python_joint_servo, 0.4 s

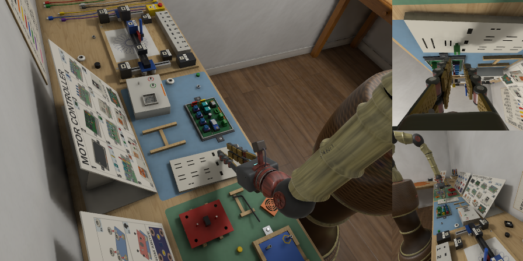R joints -15 26 60 80 -74 55 -17, 519 -99 74, 12 -79 -60, 99 16 0, 22. Torso joints 378. Base. Camera 788 252 755, -24 -54 -81, -96 27 10
arm.servo_j([-0.255, 0.453, 1.043, 1.399, -1.299, 0.965, -0.295])
arm.gripper.move(0.022)
torso.move(0.378)
base.move(0.000, 0.000, 0.000)

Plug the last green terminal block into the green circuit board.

arm.servo_j([-0.068, 0.324, 0.949, 1.555, -1.151, 0.577, -0.586])
